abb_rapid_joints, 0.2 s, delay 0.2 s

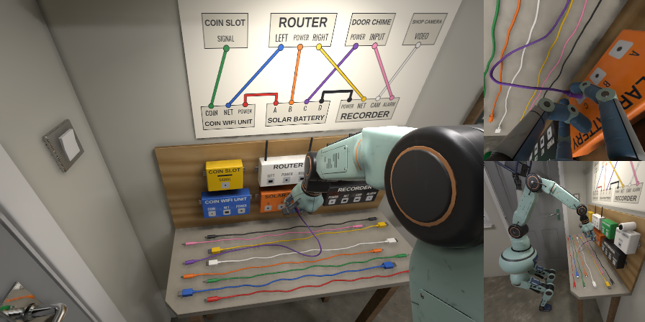R joints 7 20 98 4 34 -9, 550 -59 877, 30 -1 -96, 96 0 30, 29, tips 0 28 100, 17 9 146, -17 10 147. Torso joints 159. Base. Head -8 34. Camera 69 198 1428, 82 -11 -56, -13 -99 0
MoveAbsJ [6.6,19.9,98.3,4.3,33.5,-9.2], vmax, fine, tool0;
g_MoveTo 28.7;
Set_thumb [0.0,27.7,100.4];
Set_index [17.1,9.3,146.4];
Set_middle [-17.2,9.9,146.7];
Set_torso [159.4];
Set_base [0.0,0.0,0.0];
Set_head [-7.5,34.1];

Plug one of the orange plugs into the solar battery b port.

MoveAbsJ [6.9,17.5,99.3,4.2,34.9,-8.9], vmax, fine, tool0;
g_MoveTo 27.8;
Set_thumb [0.0,27.4,100.4];
Set_index [16.8,9.3,146.5];
Set_middle [-17.0,10.0,146.8];
Set_head [-7.5,34.2];
